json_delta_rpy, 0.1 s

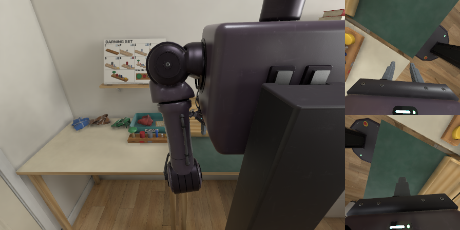R 429 52 957, 3 -4 -100, 88 48 0, 0. L 348 188 952, 0 0 -100, -88 -48 0, 40. Base. Camera -321 208 1482, 88 2 -48, 1 -100 -2

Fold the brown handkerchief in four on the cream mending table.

{"base": {"forward": 0.9, "left": 21.2, "turn_left": 0.0}}
